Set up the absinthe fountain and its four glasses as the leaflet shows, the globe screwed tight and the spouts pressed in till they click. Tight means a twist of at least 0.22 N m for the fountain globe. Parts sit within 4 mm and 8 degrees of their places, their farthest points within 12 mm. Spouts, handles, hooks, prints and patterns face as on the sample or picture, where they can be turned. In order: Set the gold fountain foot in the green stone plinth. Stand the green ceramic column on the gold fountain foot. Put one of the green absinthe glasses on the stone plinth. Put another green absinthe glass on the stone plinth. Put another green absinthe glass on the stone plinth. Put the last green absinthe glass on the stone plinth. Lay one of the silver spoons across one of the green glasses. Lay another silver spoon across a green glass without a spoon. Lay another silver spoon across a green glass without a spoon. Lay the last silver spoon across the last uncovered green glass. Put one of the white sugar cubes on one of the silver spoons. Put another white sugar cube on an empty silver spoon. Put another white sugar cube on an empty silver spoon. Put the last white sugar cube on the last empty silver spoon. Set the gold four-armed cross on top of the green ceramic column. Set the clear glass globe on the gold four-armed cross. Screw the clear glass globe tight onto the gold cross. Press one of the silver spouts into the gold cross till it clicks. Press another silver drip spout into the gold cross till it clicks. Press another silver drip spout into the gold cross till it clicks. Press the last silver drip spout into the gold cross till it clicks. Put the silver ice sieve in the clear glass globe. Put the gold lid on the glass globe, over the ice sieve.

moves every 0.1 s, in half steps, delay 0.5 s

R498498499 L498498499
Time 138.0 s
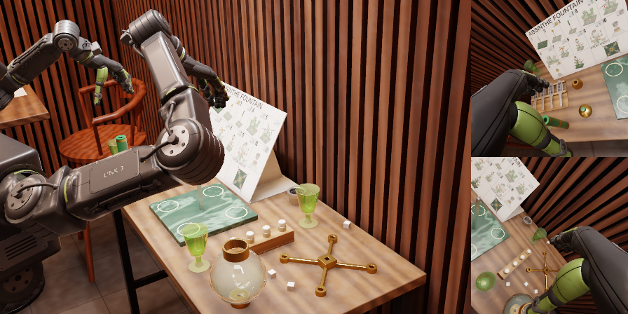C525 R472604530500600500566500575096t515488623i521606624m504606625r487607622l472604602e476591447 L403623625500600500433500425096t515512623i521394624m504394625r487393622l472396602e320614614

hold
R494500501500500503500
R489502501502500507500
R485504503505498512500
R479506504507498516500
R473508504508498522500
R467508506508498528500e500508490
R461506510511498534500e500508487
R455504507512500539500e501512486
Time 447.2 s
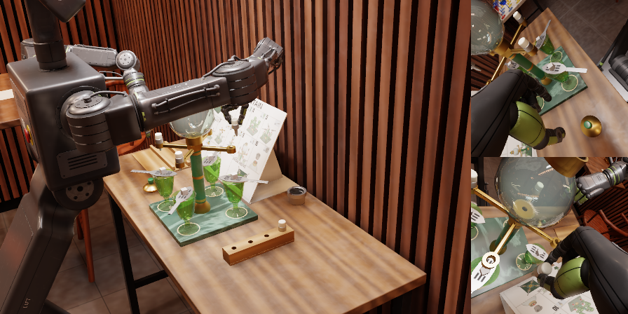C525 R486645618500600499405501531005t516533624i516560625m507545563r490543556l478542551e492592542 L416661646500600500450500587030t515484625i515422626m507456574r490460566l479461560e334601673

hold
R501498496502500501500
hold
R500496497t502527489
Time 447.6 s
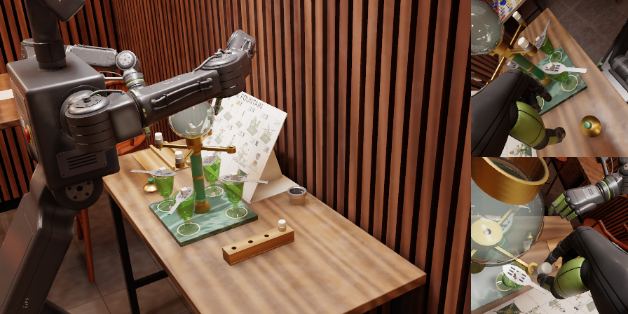C525 R470643629500600500404500527005t516533624i516560625m507545563r490543556l478542551e486593552 L416661646500600500450500587030t515484625i515422626m507456574r490460566l479461560e334601673

hold
R498500499
R500512497498500506500
R501524498495500509500
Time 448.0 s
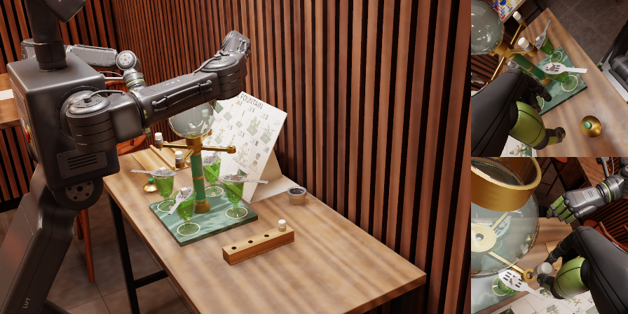C525 R469643629500600500404500527005t516533624i516560625m507545563r490543556l478542551e486594552 L416661646500600500451500587030t515484625i515422626m507456574r490460566l479461560e334601673

R501526498496500507500
R500520497
R500510497
hold
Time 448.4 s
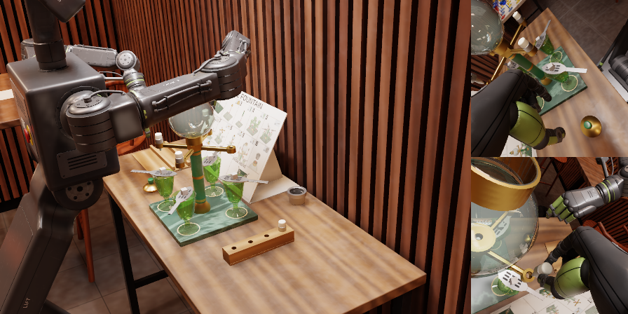C525 R469644629498600499404498527005t516533624i516561625m507545563r490543556l478542551e485595553 L416661646500600500450500587030t515484625i515422626m507456574r490460566l479461560e334601673

hold
hold
R497500497
R497504497
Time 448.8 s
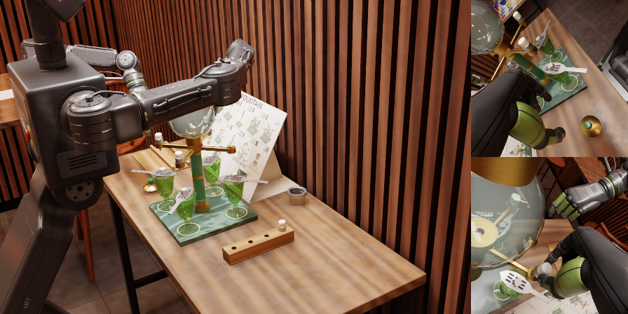C525 R469649629495600497404496527005t516533624i516560625m507545563r490543556l478542551e485599554 L416661646500600500450500587030t515484625i515422626m507456574r490460566l479461560e334601673

R497508497
R497510497
R497510497
R497510497
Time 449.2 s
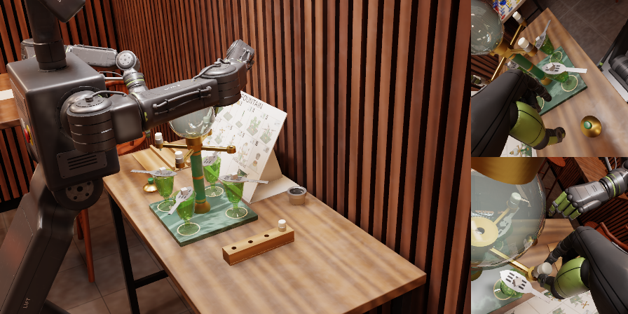C525 R469649630495600497404496527005t516533624i516560625m507545563r490543556l478542551e485599554 L416661646500600500450500587030t515484625i515422626m507456574r490460566l479461560e334601673

R498510499
R498512499
R498516499
R500518497
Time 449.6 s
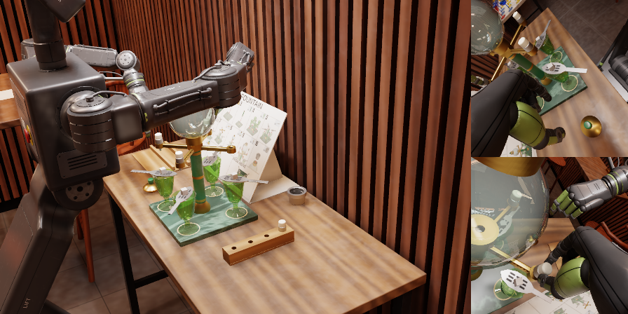C525 R468652629495600497404496527005t516533624i516560625m507545563r490543556l478542551e485600555 L416661646500600500450500587030t515484625i515422626m507456574r490460566l479461560e334601673

R501522498
R500528500
R500532500
R501536498
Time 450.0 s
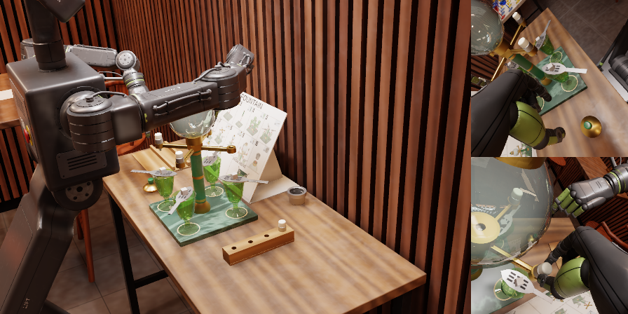C525 R468653629495600498404496527005t516532624i516560625m507545563r490543556l478542551e484601555 L416661646500600500450500587030t515484625i515422626m507456574r490460566l479461560e334601673

R501498498
hold
hold
hold
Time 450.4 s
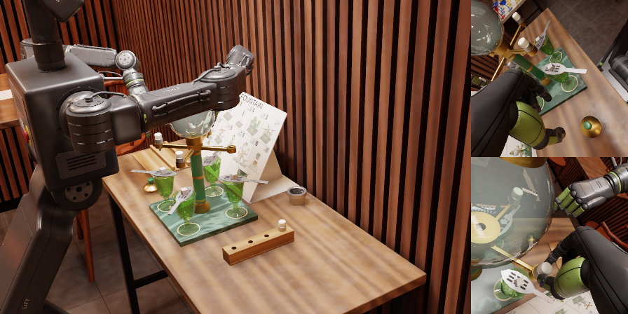C525 R468653629495600498404495527005t516532624i516559625m507545563r490543556l478542551e484601555 L416661646500600500451500587030t515484625i515422626m507456574r490460566l479461560e334601673

hold
hold
R501496498
R500490497
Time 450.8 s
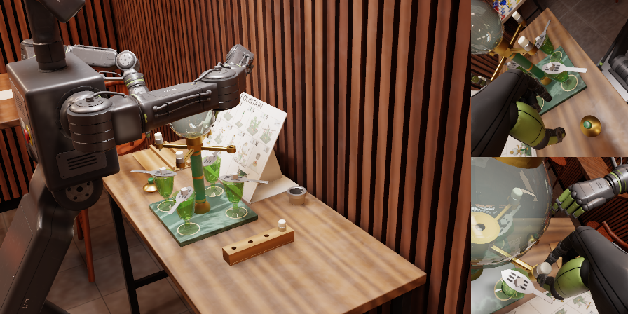C525 R468653630495600497404496527005t517532624i516559625m507545563r490543556l478542551e484601555 L416661646500600500450500587030t515484625i515422626m507456574r490460566l479461560e334601673

hold
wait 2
R498496496
hold
hold
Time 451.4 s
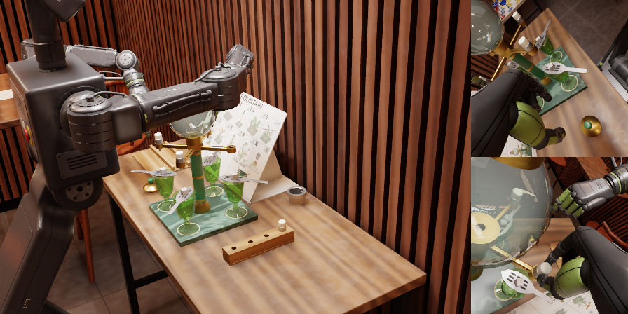C525 R468652629495600497404496527005t516532624i516560625m507545563r490543556l478542551e485601554 L416661646500600500450500587030t515484625i515422626m507456574r490460566l479461560e334601673

hold
R498498496
hold
hold
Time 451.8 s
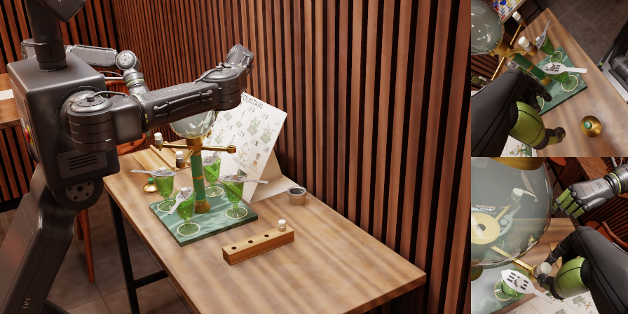C525 R468652629495600498404496527005t516532624i516560625m507545563r490543556l478542551e485601554 L416661646500600500450500587030t515484625i515422626m507456574r490460566l479461560e334601673

hold
R500494497t501520493i503481492
R501490498t500506498i501494498
Rt500499500i500501500
R501486498t500496500i500503500
R498472496t500494500i500505500
R504456493500502500500t500482500i500518500m500501503r500499502l500499501
R533458475500512500500t500486500i500516500m500499506r500498506l501498505
R567472456500520500500i500511500m500500506r500498504l500498504
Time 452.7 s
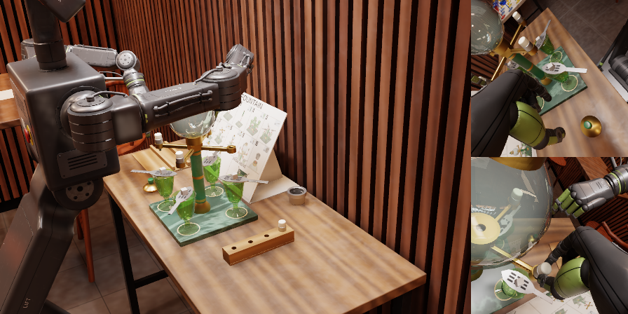C525 R468652630495600497404496527006t516532624i515561625m507545563r490543556l478542551e485601554 L416661646500600500450500587030t515484625i515422626m507456574r490460566l479461560e334601673

R586492439501530498500m500500506r500498506l501499506e546494424
R589508428501536498500t499500500m500499505r500499505e548496407
R586522420501542498500r500499505l501500504e545502395
R578530417500546500500m500499503r500500502l500500502
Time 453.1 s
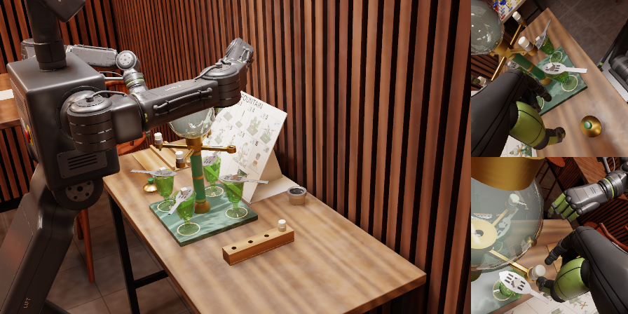C525 R469645629495600498404496528023t516521624i515572626m507546564r490543557l478541551e487598552 L416661646500600500450500587030t515484625i515422626m507456574r490460566l479461560e334601673

R568536414501550498500r500500501
R562548411500552497500r500500501l500500501
R558552410500552497500e508512385
R552556411500552500500e499508391
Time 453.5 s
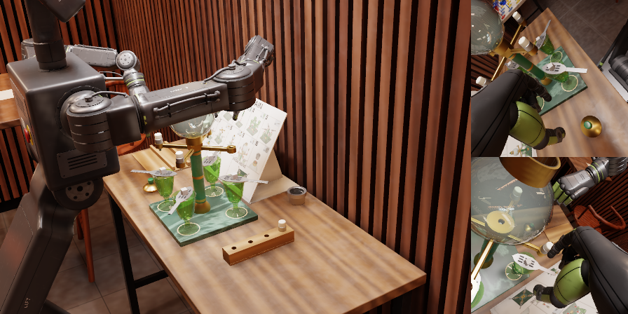C525 R488645616496600499413497550031t515515624i515579626m507544572r490540564l479539558e497597532 L416661646500600500450500587030t515484625i515422626m507456574r490460566l479461560e334602673

R545562410500552500500
R539570411498550499500
R534572414500546497500
R530578419500544497500
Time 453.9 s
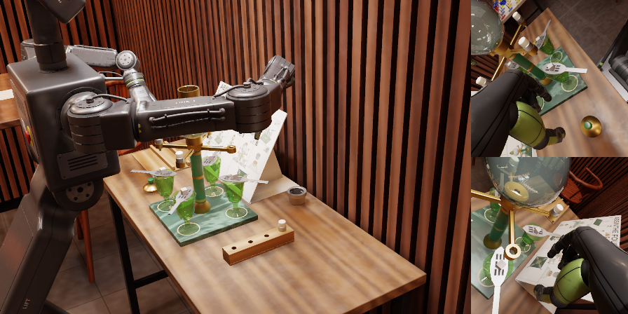C525 R504656595498600500442498582031t515516624i515579626m507544574r490540566l479539560e501600506 L416661646500600500450500587030t515484625i515422626m507456574r490460566l479461560e334601673

R527580429500538500500
R522580441500530500500e485520465
R516568459498520499500
R509550476500510497500
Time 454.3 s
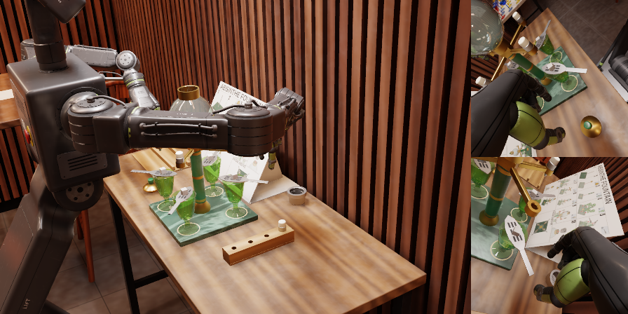C525 R512669579499600500472499596031t515516624i515579626m507544574r490540566l479539560e498604485 L416661646500600500450500587030t515484625i515422626m507456574r490460566l479461560e334601673

R504528488
R501508496500502500500
hold
hold
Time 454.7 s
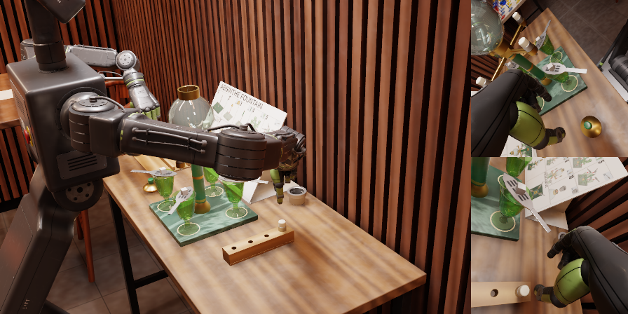C525 R518686564499600500498500600031t515516624i515579626m507544574r490540566l479539560e495609476 L416661646500600500450500587030t515484625i515422626m507456574r490460566l479461560e334601673

hold
hold
hold
hold
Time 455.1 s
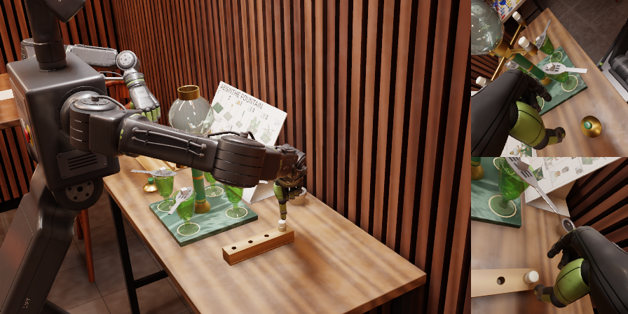C525 R519692562500600500501500600031t515516624i515579626m507544574r490540566l479539560e494610476 L416661646500600500450500587030t515484625i515422626m507456574r490460566l479461560e334601673

R499496502
hold
R498498499
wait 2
R496512489t500505500i499495500
R495528483
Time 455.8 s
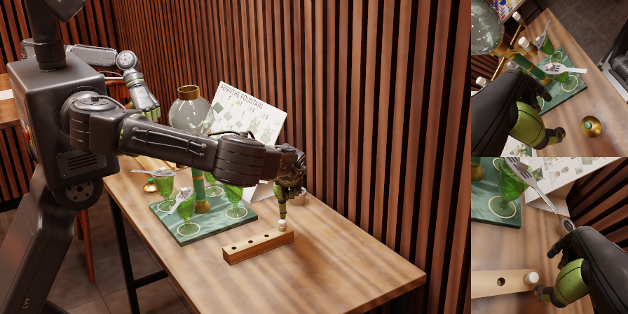C525 R519691562500600500501500600031t515516624i515579626m507544574r490540566l479539560e494610476 L416661646500600500450500587030t515484625i515422626m507456574r490460566l479461560e334601673

R496536486i500495500
R498534493t500504500i500494500
R498528499i500494500
R500520500t500503500i500494500
R500510500t500504500i500494500
R498502499i500494500
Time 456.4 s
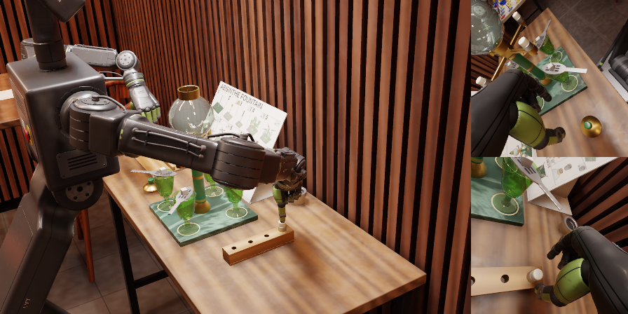C525 R518695560500600500501500600025t515519624i515574626m507544574r490540566l479539560e494613475 L416661646500600500450500587030t515484625i515422626m507456574r490460566l479461560e334601673

Rt500504500i500494500
Rt500504500i501493500
Rt500504500i501493500
Rt500504500i500499499
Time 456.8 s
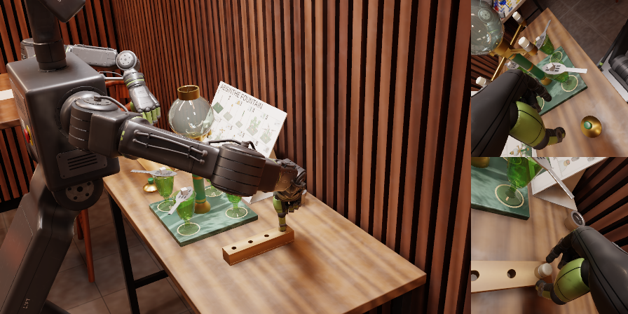C525 R518701560499600500501500600018t515523624i515568626m507544574r490540566l479539560e494616477 L416661646500600500450500587030t515484625i515422626m507456574r490460566l479461560e334601673

Rt500504500
Rt500505499i501490498
Rt501515496i503479494m500500497r500500497l500500498
Rt503524491i506470488l501500497
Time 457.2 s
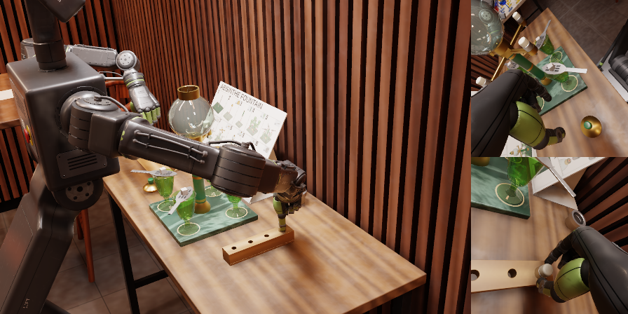C525 R518701560500600500501500600011t515527624i515562626m507544574r490540566l479539560e494616477 L416661646500600500450500587030t515484625i515422626m507456574r490460566l479461560e334601673

Rt503527489i506469485m500500497r500500497
Rt503528489i506469485m500500497r500500497l501501497
Rm500500497r500500497
Rm500500497r500500497l500500498
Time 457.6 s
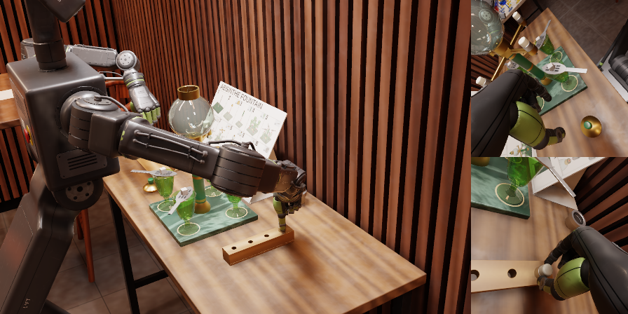C525 R518701560500600500501500600008t515530624i515561626m507544574r490540566l479539560e494616477 L416661646500600500450500587030t515484625i515422626m507456574r490460566l479461560e334601673

Rm500500497r500500497l500500498
hold
Rm500500497r500501497l500501498
R498496496
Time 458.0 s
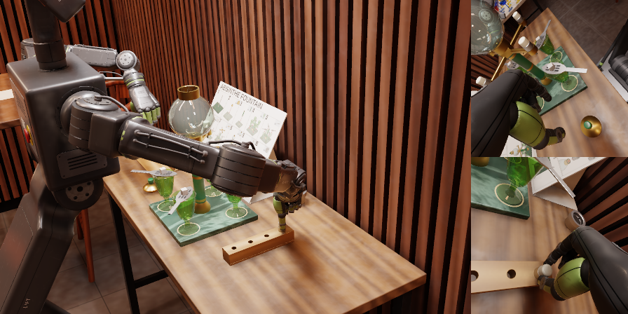C525 R518701560500600500501500600006t515530624i516559626m507544570r490540562l479540556e494616477 L416661646500600500450500587030t515484625i515422626m507456574r490460566l479461560e334601673

R498480496m500500497l500501498
R497460497e502472491
R491438505498502499500t505528489m500501498r499501499
R479420514500504500500
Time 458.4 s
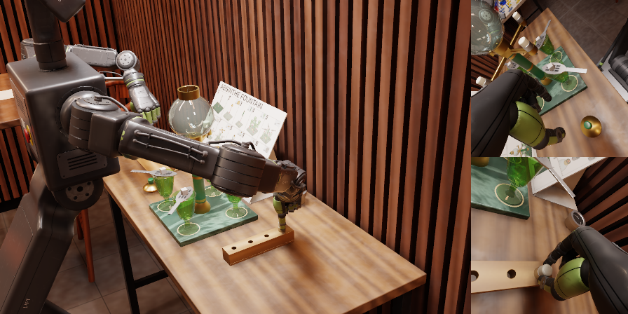C525 R518701560500600500501500600006t515530624i516559626m507544567r490540559l479540554e494616477 L416661646500600500450500587030t515484625i515422626m507456574r490460566l479461560e334601673

R463410529500508500500
R451408538500514500500t506528489i505470486r500502499l500501499
R449404544500516500500
R450402542499518502500
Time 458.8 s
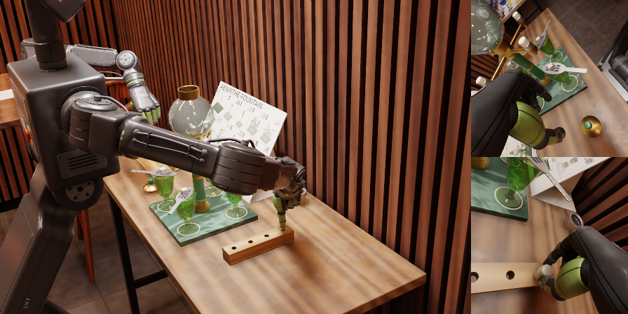C525 R517696560500600500501500600006t513530624i516558626m507544564r490541557l478541552e494611475 L416661646500600500450500587030t515484625i515422626m507456574r490460566l479461560e334601673

R452402543499518502500e508454522
R452404546502518501500e509452530
R451408550502516501500
R450416555499514502500
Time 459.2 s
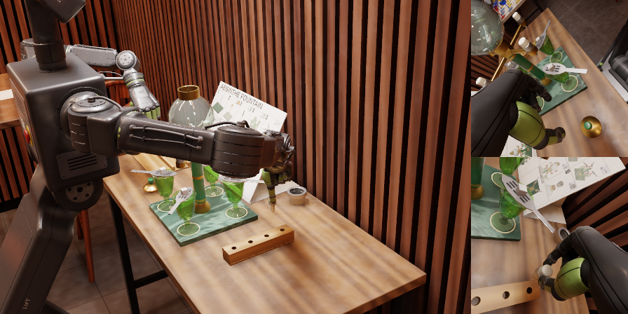C525 R510677567501600500509500600007t513530624i516558626m507545563r490543556l478542551e494601474 L416661646500600500450500587030t515484625i515422626m507456574r490460566l479461560e334601673

R449430562t507528489
R452448564
R459472554e507474568
R467492540
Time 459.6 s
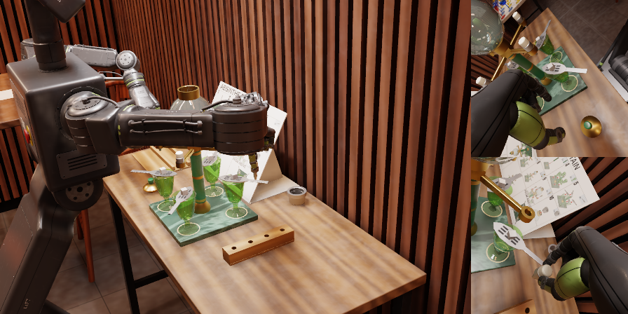C525 R500656577501600500522499598007t514530624i516558626m507545563r490543556l478542551e496591480 L416661646500600500450500587030t515484625i515422626m507456574r490460566l479461560e334601673

R482500519
R495500503
hold
hold
